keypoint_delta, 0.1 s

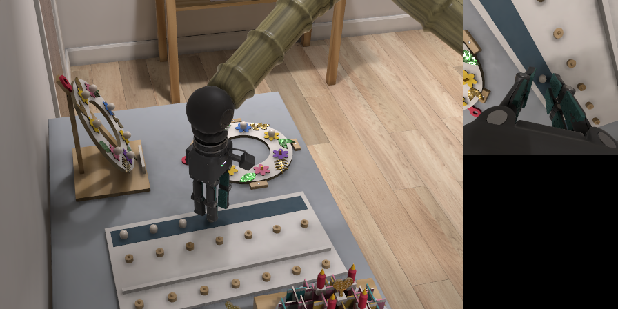R -33 909 993, 0 100 1, -51 1 -86, 30. Camera 961, 1 62 79, 100 -1 0

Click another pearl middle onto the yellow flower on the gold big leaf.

R500503501499500499499500499
